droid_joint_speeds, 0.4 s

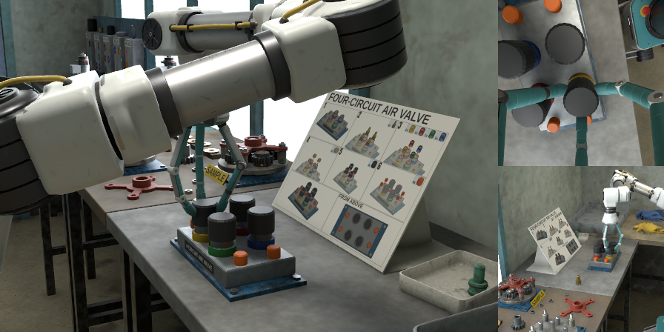R joints 119 22 -87 129 108 -87 -25, 424 50 97, 0 0 -100, -67 74 0, 39, tips 0 -26 199, 22 12 199, -22 14 199. Torso joints 201. Camera -18 -870 433, 48 84 -25, 87 -50 0

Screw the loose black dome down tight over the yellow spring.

[0.17, -0.02, -0.17, -0.01, 0.06, 0.17, 1.94, 0.86, 0.000, 0.000, 0.000, -0.002, 0.003, -0.001, 0.000, 0.000, 0.000, 0.004]
